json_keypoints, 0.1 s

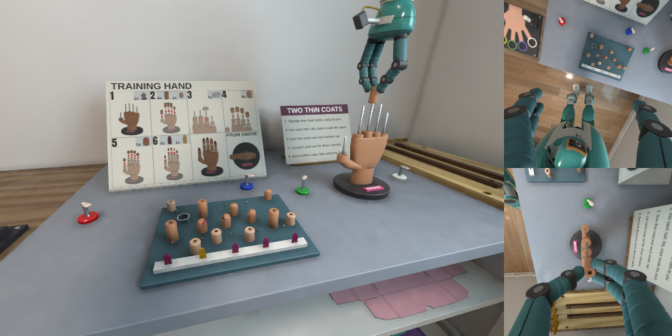R 508 -526 257, 4 -1 -100, 97 -22 5, 8, tips 0 -13 145, 12 12 146, -12 13 147. L 435 -66 406, 0 0 -100, 0 -100 0, 126, tips 0 75 145, 12 -74 147, -12 -74 147. Base. Head -28 22. Camera 189 -44 265, 82 -44 -38, -47 -88 0
{"right": {"points": [502.8, -524.6, 377.0, 494.5, -522.9, 256.4, 521.7, -529.1, 257.7], "thumb": [0.0, -13.0, 144.9], "index": [11.5, 11.6, 146.2], "middle": [-11.5, 12.5, 146.6]}, "left": {"points": [434.6, -66.3, 525.7, 434.9, -139.3, 405.7, 434.8, 6.8, 405.8], "thumb": [0.0, 75.1, 145.4], "index": [11.5, -74.0, 146.6], "middle": [-11.5, -74.0, 146.5]}, "base": [0.0, 0.0, 0.000], "head": [-0.489, 0.385]}

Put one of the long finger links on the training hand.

{"right": {"points": [502.8, -524.6, 362.1, 498.4, -523.7, 241.8, 517.9, -528.1, 242.7], "thumb": [0.0, -3.1, 140.9], "index": [11.5, 5.0, 144.1], "middle": [-11.5, 3.6, 143.5]}, "left": {"points": [434.5, -66.4, 525.8, 434.8, -139.4, 405.8, 434.7, 6.7, 405.9]}, "base": [0.1, 0.1, 0.000], "head": [-0.491, 0.383]}
